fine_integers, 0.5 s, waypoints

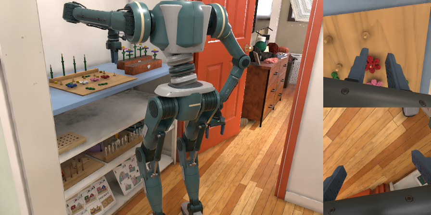R 107 -340 502, 0 0 -100, -1 100 0, 110. L 427 207 965, 0 0 -100, -99 -16 0, 30. Base. Camera -1139 672 1283, 84 -42 -36, -44 -90 1
10651,-34010,50164,-142,31372,-36,11000,42710,20710,96463,23858,-20379,26,2991,0,0,0

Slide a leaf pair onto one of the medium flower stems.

10646,-34001,50181,-141,31369,-42,11000,28718,32188,90684,23857,-20372,26,2991,3,-5,-1
